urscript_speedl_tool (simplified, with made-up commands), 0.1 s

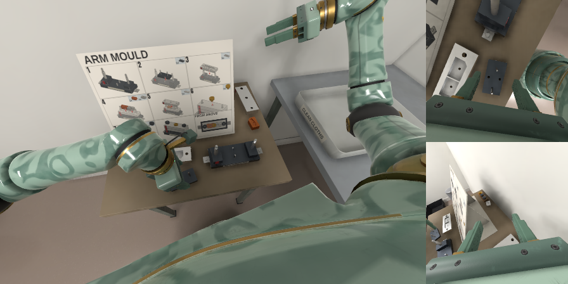R 175 227 515, -86 45 22, 24 -1 97, 60. L -91 424 142, 20 98 8, 39 0 -92, 65. Base. Camera 482, 0 86 51, 100 0 0

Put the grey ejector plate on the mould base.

right: speedl(in_tool([0.000, 0.000, 0.000, 0.00, 0.00, 0.00]), a=5)
right: rq_move(116)
left: speedl(in_tool([-0.019, -0.004, 0.046, 0.00, 0.00, 0.00]), a=5)
left: rq_move(116)
set_base([0.000, 0.000, 0.00])
